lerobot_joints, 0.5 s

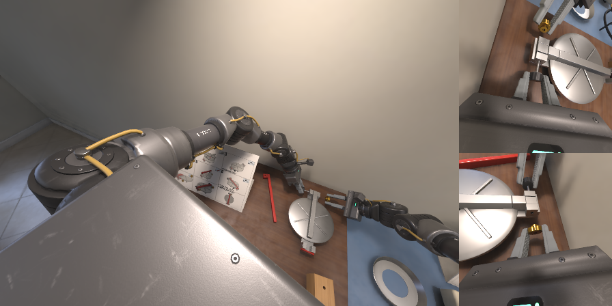R joints 69 25 -123 54 -3 38 -148, 618 -153 47, 9 75 -66, 90 22 37, 27. L joints 71 6 -119 53 -20 26 -103, 589 -25 48, -2 -66 -75, -96 -21 21, 25. Torso joints 909. Base. Camera 110 46 748, 49 38 -78, 62 -79 0
{"right_j1.pos": 69.2, "right_j2.pos": 24.8, "right_j3.pos": -123.5, "right_j4.pos": 54.0, "right_j5.pos": -2.7, "right_j6.pos": 37.6, "right_j7.pos": -148.1, "right_grip.pos": 24, "left_j1.pos": 70.6, "left_j2.pos": 6.1, "left_j3.pos": -118.6, "left_j4.pos": 53.0, "left_j5.pos": -19.9, "left_j6.pos": 26.2, "left_j7.pos": -102.5, "left_grip.pos": 22, "t1.pos": 908.8, "forward.pos": 0.0, "left.pos": 0.0, "turn_left.pos": 0.0}

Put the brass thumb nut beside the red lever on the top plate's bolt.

{"right_j1.pos": 69.2, "right_j2.pos": 24.9, "right_j3.pos": -123.5, "right_j4.pos": 54.2, "right_j5.pos": -2.7, "right_j6.pos": 37.6, "right_j7.pos": -148.1, "right_grip.pos": 0, "left_j1.pos": 70.6, "left_j2.pos": 4.5, "left_j3.pos": -118.4, "left_j4.pos": 51.9, "left_j5.pos": -20.4, "left_j6.pos": 25.1, "left_j7.pos": -101.5, "left_grip.pos": 0, "t1.pos": 908.7, "forward.pos": 0.0, "left.pos": 0.0, "turn_left.pos": 0.0}
